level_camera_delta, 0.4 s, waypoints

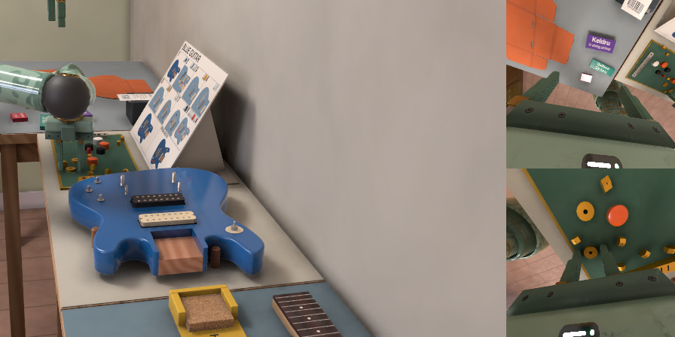R -411 613 1637, 0 100 0, 99 0 14, 35. L -565 335 2123, 0 100 0, 47 0 -88, 110. Base. Camera 627, 2 34 94, 100 -7 0

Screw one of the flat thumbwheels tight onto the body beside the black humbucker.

R500501500500500500484 L500500500 B500500500
